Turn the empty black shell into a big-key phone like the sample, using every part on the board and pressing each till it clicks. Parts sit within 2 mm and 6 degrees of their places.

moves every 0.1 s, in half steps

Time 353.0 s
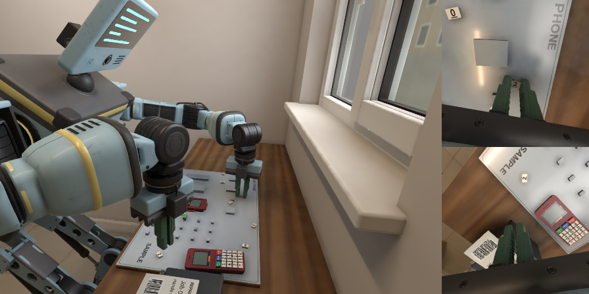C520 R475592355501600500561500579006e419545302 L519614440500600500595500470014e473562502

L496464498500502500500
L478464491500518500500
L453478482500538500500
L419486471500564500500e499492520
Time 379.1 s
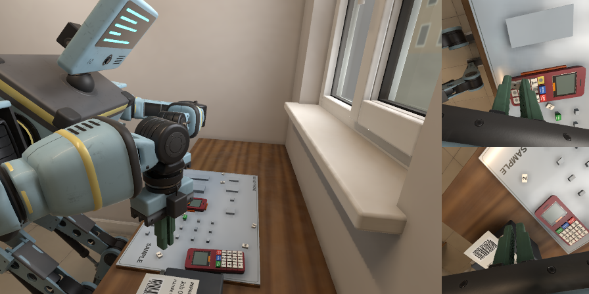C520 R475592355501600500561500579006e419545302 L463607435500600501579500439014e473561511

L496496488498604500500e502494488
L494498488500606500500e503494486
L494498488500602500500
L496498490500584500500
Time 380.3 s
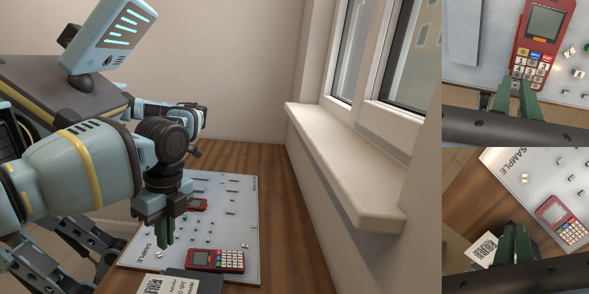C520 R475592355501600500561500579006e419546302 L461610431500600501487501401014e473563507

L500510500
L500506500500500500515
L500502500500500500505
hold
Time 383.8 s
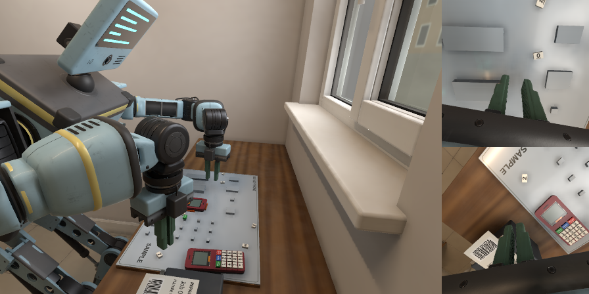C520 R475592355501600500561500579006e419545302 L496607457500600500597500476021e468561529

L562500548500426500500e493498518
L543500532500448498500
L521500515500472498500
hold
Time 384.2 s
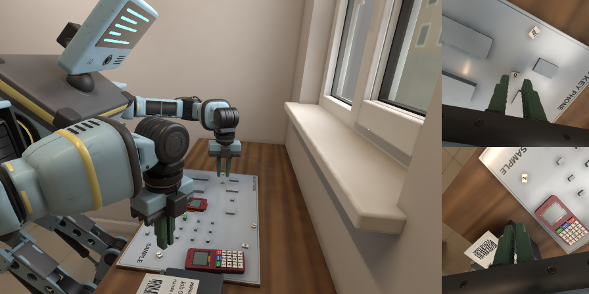C520 R475591355501600500561500579006e419545302 L504607463501600500600499509021e467561531

hold
hold
L500518502
L500532502
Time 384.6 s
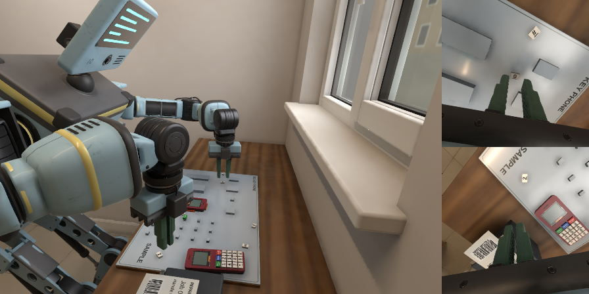C520 R475592355501600500561500579006e419545302 L504610464501600500600499509021e467561532

L498534500
L500524500
L500514500
hold
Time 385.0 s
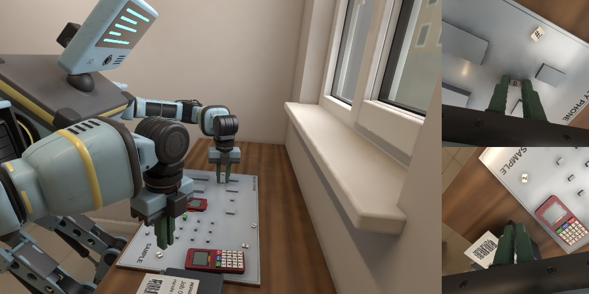C520 R475592355501600500561500579006e419545302 L504614463501600500600499509021e467564532

hold
L500500500502500500489
hold
hold
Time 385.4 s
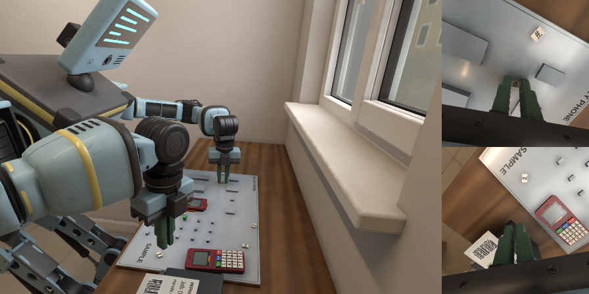C520 R475592355501600500561500579006e419545302 L504614464501600501600499509014e467564531

hold
L500500500500500500495
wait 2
L500482500
L496464498498504500500
L485464485498518500500
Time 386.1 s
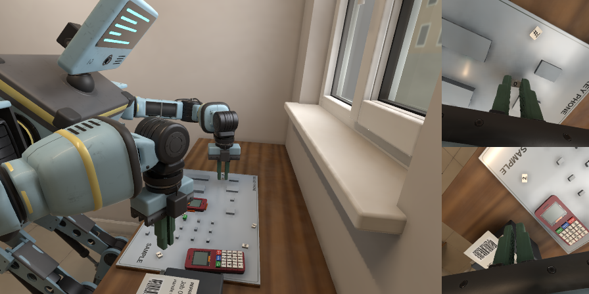C520 R475592355501600500561500579006e419545302 L503609463501600500600499506014e467563532

L467478473500538500500
L444488452502566500500e509492480
L426494437500586502500e513492468
L419496431500596502500e513498462
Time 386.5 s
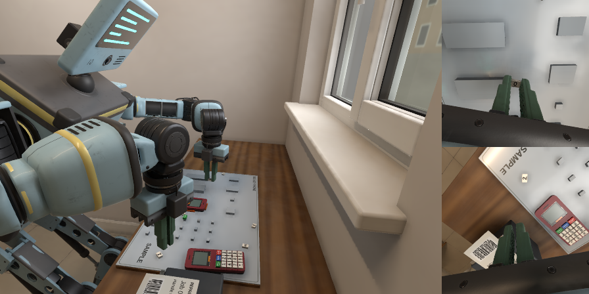C520 R475592355500600500561500579006e419546302 L490607452500600500590500455014e469561527

L417498431500596502500e514500456
L417498431500596500500e514500448
L417498429500598500500e514500440
L417496429500598502500e515496432
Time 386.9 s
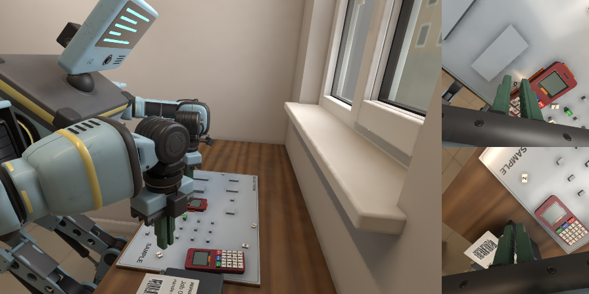C520 R475592355501600500561500579006e419545302 L472607437501600501537500407014e472561516

L420496433500594502500
L436498446498576500500
L455498464498552500500
L477500481500526500500
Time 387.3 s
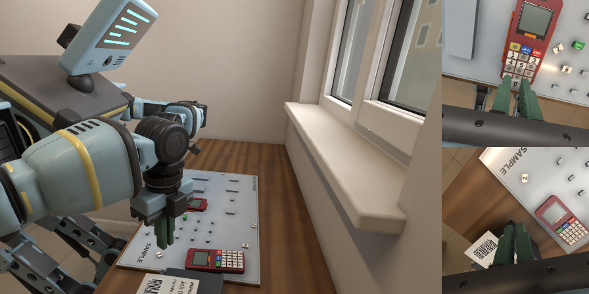C520 R475591355501600500561500579006e419546302 L460606427501600500488500401014e474560504

L492500494
hold
hold
L502512500
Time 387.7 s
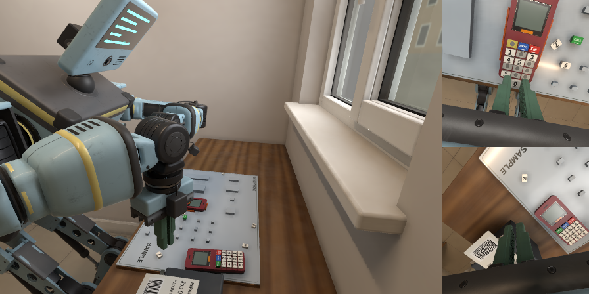C520 R475591355501600500561500579006e419546302 L460606427501600501487501401014e474560502

L504524500
L502526500
L500518500
L500510500
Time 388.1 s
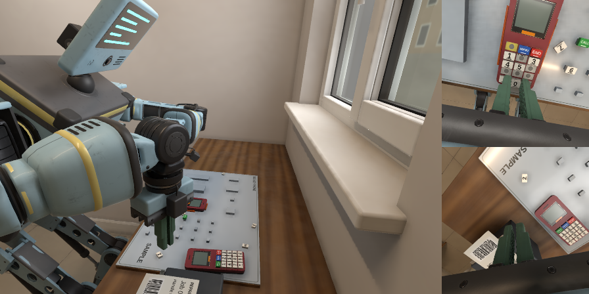C520 R475592355501600500561500579006e419546302 L460611427501600501487501401014e473563503

L500504500498500500514
L500502500498500500505
L500500500500500500500
hold
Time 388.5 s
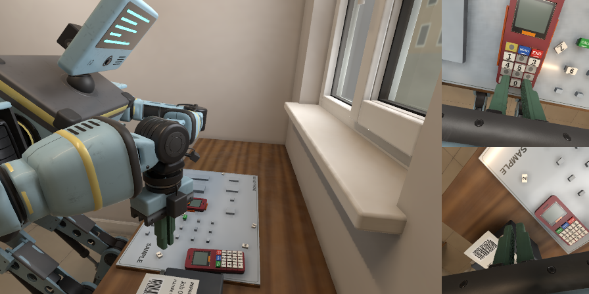C520 R475592355501600500561500579006e419546302 L460611427501600500487500401019e473563503

hold
L500496500
L500494500
L500494500
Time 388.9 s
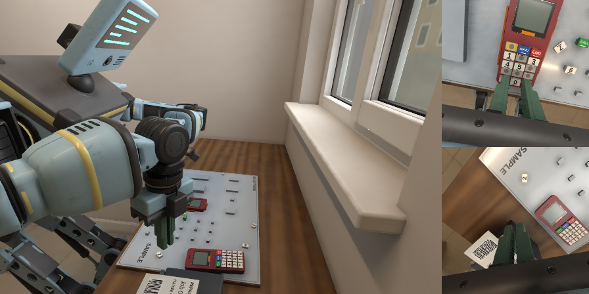C520 R475592355501600500561500579006e419546302 L460610427501600500487500401019e473563503

hold
hold
hold
L500500500500500500487
hold
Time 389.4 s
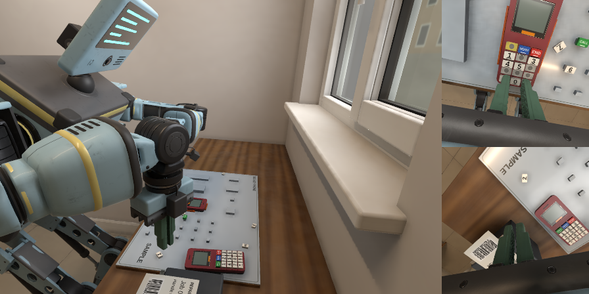C520 R475592355501600500561500579006e419546302 L460610427501600500487500401011e473563503

hold
hold
L500502500
L500506500
L500508500
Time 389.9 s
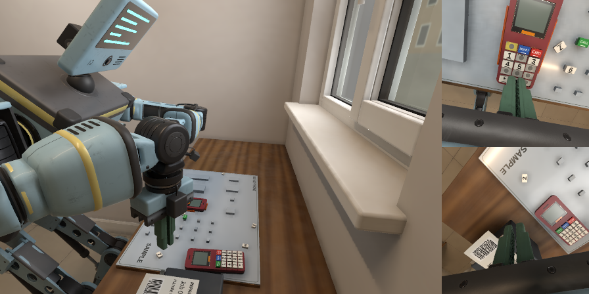C520 R475592355501600500561500579006e419546302 L460611427501600500487500401003e473563503

L502508500
L502506500
hold
hold
L500490500
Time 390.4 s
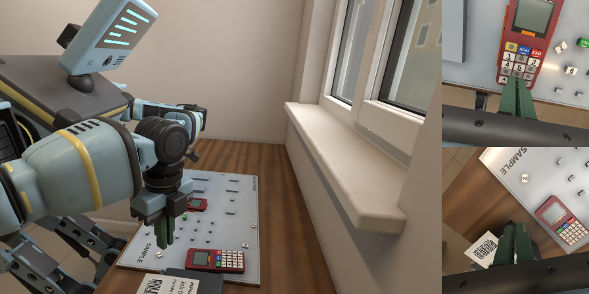C520 R475591355501600500561500579006e419546302 L460611427500600500487500401003e473563503

L504478504
L517476521500502500500
L534484541500506500518
L557494570500512500500e491490576
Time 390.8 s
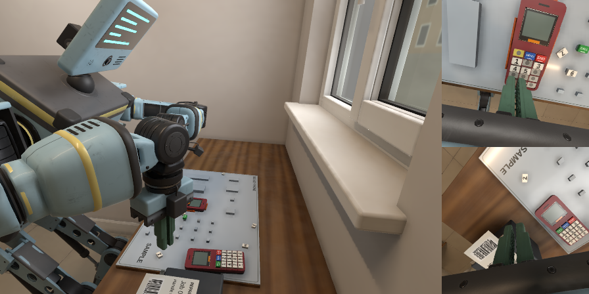C520 R475592355501600500561500579006e419546302 L464607431501600500485500401011e473561508

L575500593500516500500e482492597
L582502603500516500500e476494601
L586502605500516500500e472494593
L586502603500516500500
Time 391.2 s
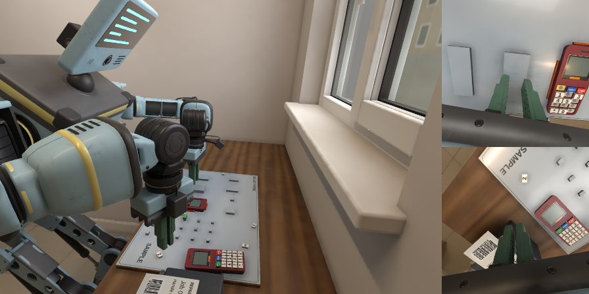C520 R475592355501600500561500579006e419546302 L481607452500600500474500403021e469560528

L586500605500518500500
L584502605500518500500
L580502599500516500500
L565502579502512500500
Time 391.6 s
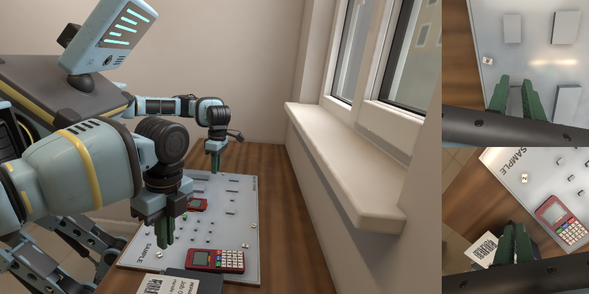C520 R475591355501600500561500579006e419546302 L499607474500600499462499407021e462560542

L546500556502510498500
L523500529
hold
L500500500
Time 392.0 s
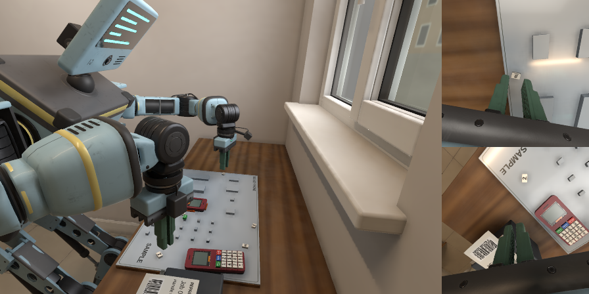C520 R475591355501600500561500579006e419546302 L505608482500600500458500409021e460560545

hold
L500502500
L500516498e500500500
L498530498e498506502
L500530498
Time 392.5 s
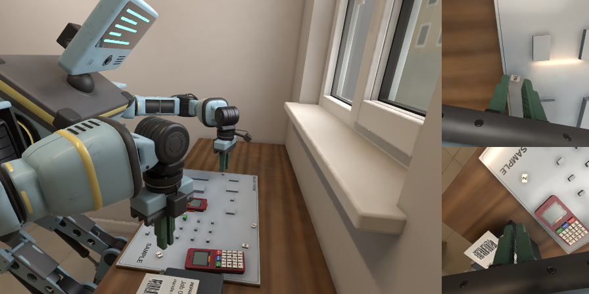C520 R475591355501600500561500579006e419545302 L505611482500600500458500409021e460560545

L500524500
L500514500
hold
L500502500
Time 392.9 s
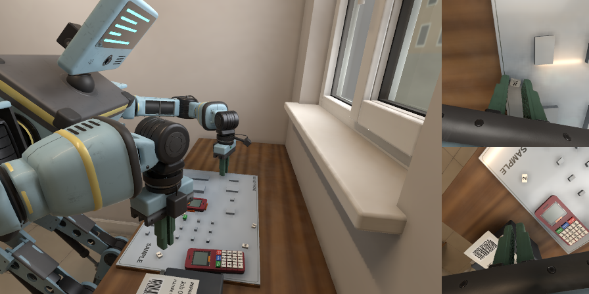C520 R475592355501600500561500579006e419545302 L505614481500600500458500409021e460562545

L500500500500500500490
L500500500
hold
hold
L500500500500500500495
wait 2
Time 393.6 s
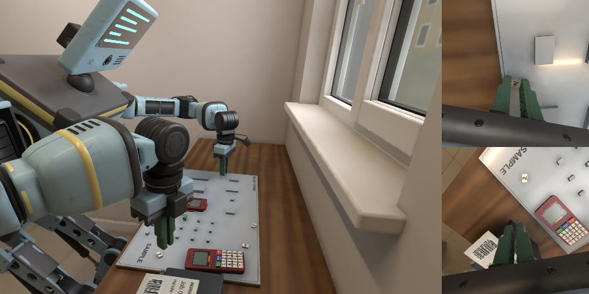C520 R475592355501600500561500579006e419545302 L505614481500600500458500409014e460562545

L500482500
L498464498500496500500
L490464488500480500500
L481478475500460500500
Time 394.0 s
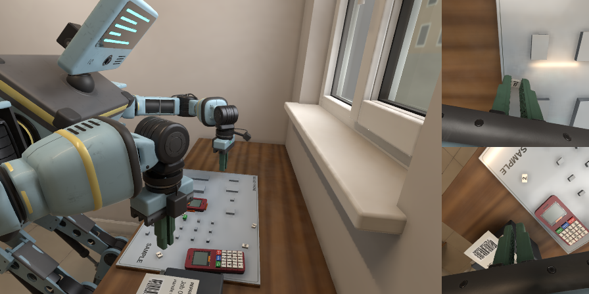C520 R475591355501600500561500579006e419545302 L503608480501600500468500405014e460560545

L471490461500436502500
L462496449500416502500e513498478
L456498444500406500500e515496475
L456498444500406500500
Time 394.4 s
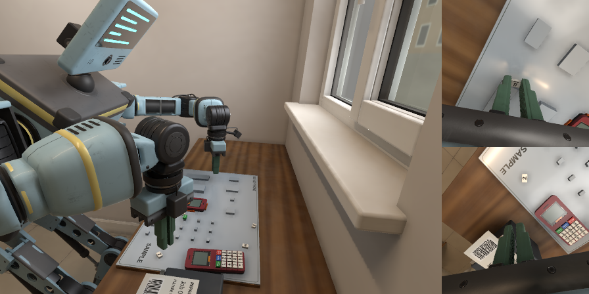C520 R475592355501600500561500579006e419545302 L496607471500600500520500402014e463559540

L458500444500406502500
L458498442500404502500
L456498442500404502500e517502463
L456498442500404500500e518498459
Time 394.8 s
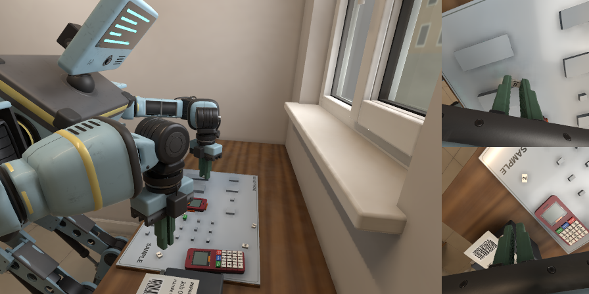C520 R475592355501600500561500579006e419546302 L486607457500600500584500446014e467561533

L458498444500406500500
L458498446500406500500
L456498444500404502500
L458498442500404502500
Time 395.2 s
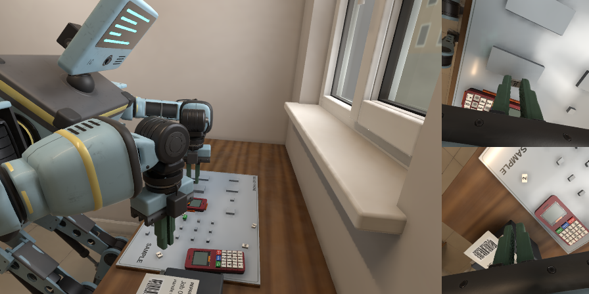C520 R475591355501600500561500579006e419545302 L477606445500600500599500512014e470562523

L456498442500406500500e514498446
L456498444500406500500
L458498444500406500500
L456500444500404502500
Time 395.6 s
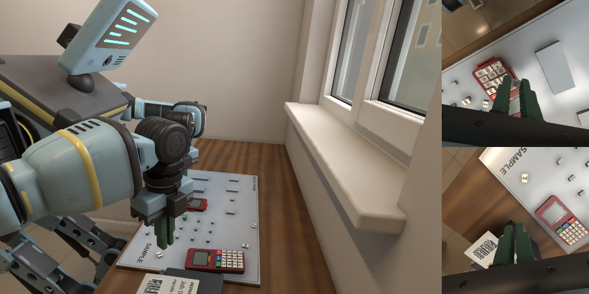C520 R475591355501600500561500579006e419546302 L467606433501600500568500573014e473562511

L456498442500400502500
L460498448500412500500
L469500461500434500500
L481500475500458500500
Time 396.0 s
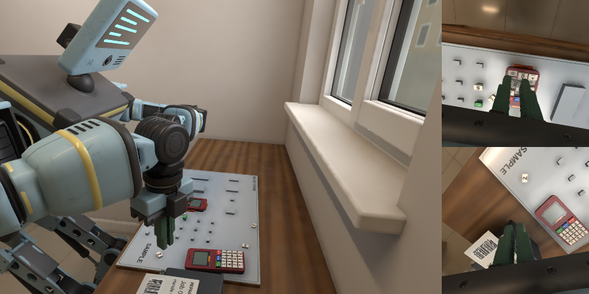C520 R475592355501600500561500579006e419546302 L460606424500600500521500598014e473564499

L492500490500480500500
hold
hold
hold
L500512500
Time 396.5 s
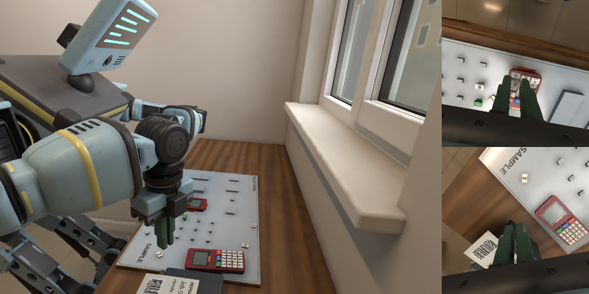C520 R475592355501600500561500579006e419546302 L459606423500600500513500599014e473564498

L500524500e498508500
L500526500e498508500
L500518500e500502504
L500510500e500504502
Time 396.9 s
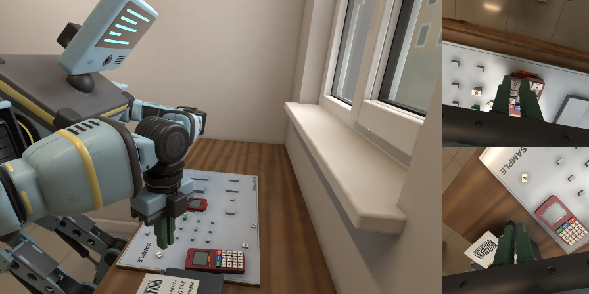C520 R475592355501600500561500579006e419545302 L459611422500600500513500599014e473566498

L500504502500500500515
L500502502500500500505
L500500500
L500496500
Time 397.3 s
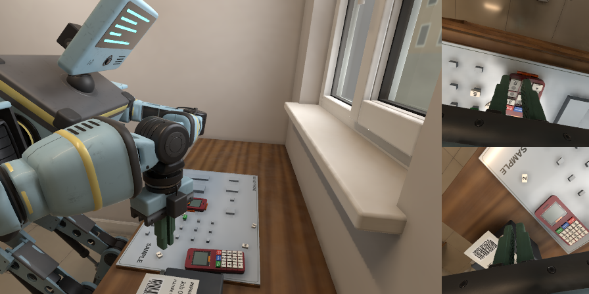C520 R475591355501600500561500579006e419546302 L459611423500600500513500599019e473566498

L500492500
hold
hold
hold
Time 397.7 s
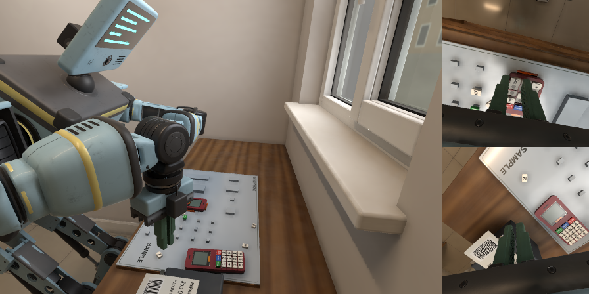C520 R475592355501600500561500579006e419546302 L459610423500600500513500599019e473566498

L500500500500500500487
hold
hold
hold
L500502500
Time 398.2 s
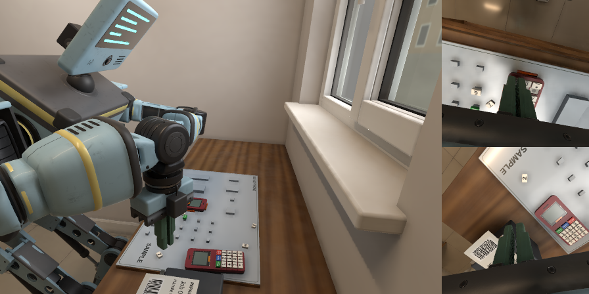C520 R475592355501600500561500579006e419546302 L459610423500600500513500599003e473566498

L500506500
L500508500
L500508500
hold
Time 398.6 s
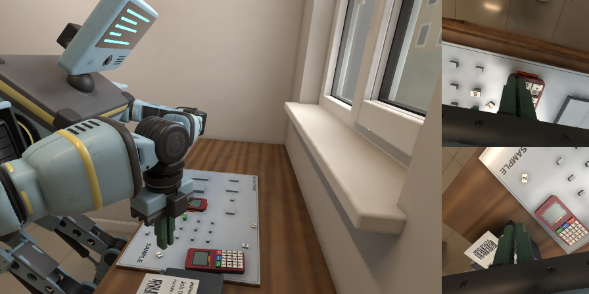C520 R475591355501600500561500579006e419546302 L459611423500600500513500599003e473566498

L500504500
hold
hold
R501504518500494500515 L500488500
R502510540500488500500 L502474504
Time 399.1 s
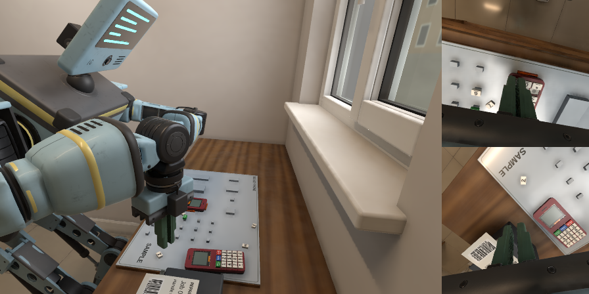C520 R475592356501600500560500580008e420546303 L459610423500600500513500599003e473566498

R503518568500480500500 L507470520
R505522586500474500500 L516474545e502476548
R504526598500472500500 L529476577e499458584
R504524598500472500500 L536478599e490462606
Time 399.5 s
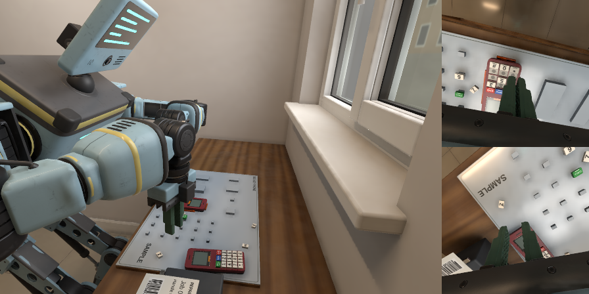C520 R476597376500600500542500591021e431547311 L464604435501600500513500599003e473560508

R504524598500472500500 L540478612e480480615
R506526598500472500500 L540478614e470488613
R506526596500472500500 L540478614e462488607
R504524594502472500500 L540478614e454488602
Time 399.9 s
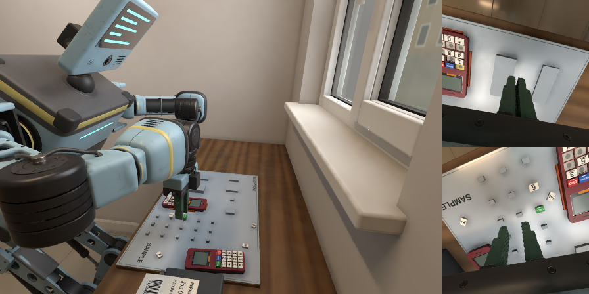C520 R477602397500600499522501597021e445548325 L472599459500600500513500599003e467556533

R503520574502478500500 L540480612
R502512550500484498500 L540478612
R501506526 L540478614
L538480610
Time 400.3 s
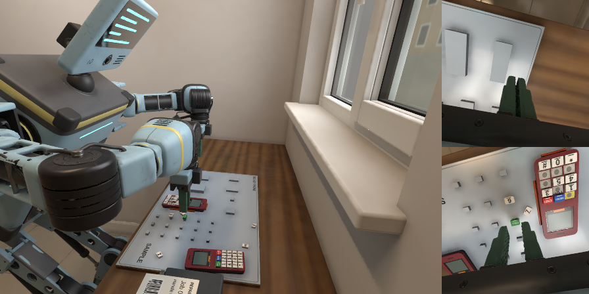C520 R478605406501600499513500599021e451549334 L481595483500600500513500599003e455555552

R500500500502500500500 L531484585
L522490559
L511494530
L504498510
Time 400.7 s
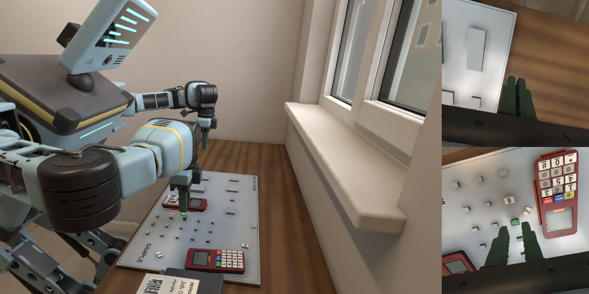C520 R478605406501600500513500599021e451550334 L485593494500600500513500599003e448554560

hold
hold
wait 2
R502518498
R502532498
